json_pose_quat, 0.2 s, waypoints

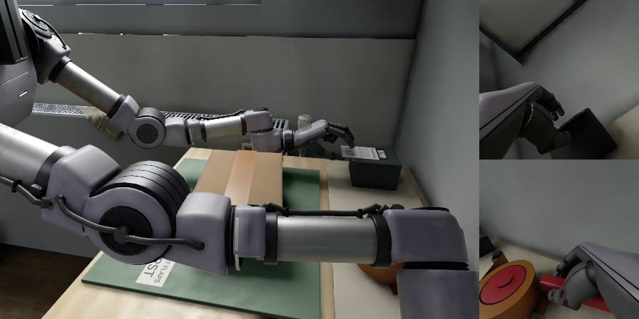R 753 -323 775, 9 67 -74, 99 -14 0, 18, tips 15 27 125, 22 60 125, 5 60 125, -12 59 121, -31 60 108. L 811 108 818, 82 -33 -47, -43 18 -88, 29, tips 15 -25 124, 22 -69 125, 5 -69 125, -11 -40 66, -27 -38 59. Base. Camera 397 -641 1182, 15 89 -44, 99 -17 0
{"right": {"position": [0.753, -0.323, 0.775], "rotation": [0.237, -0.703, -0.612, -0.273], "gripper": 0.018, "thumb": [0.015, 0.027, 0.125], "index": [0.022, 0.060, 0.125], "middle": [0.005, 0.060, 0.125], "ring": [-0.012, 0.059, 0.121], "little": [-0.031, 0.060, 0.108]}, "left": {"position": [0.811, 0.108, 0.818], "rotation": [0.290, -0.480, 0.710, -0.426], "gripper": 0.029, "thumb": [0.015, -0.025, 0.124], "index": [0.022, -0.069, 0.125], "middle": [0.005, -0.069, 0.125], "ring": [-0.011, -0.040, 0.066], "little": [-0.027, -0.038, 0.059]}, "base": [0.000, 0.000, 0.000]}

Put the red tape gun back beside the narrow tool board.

{"right": {"rotation": [0.238, -0.704, -0.612, -0.271], "middle": [0.005, 0.061, 0.125], "ring": [-0.012, 0.060, 0.121], "little": [-0.031, 0.061, 0.108]}, "left": {"gripper": 0.022, "thumb": [0.015, -0.029, 0.124], "index": [0.022, -0.064, 0.125], "middle": [0.005, -0.064, 0.125]}}
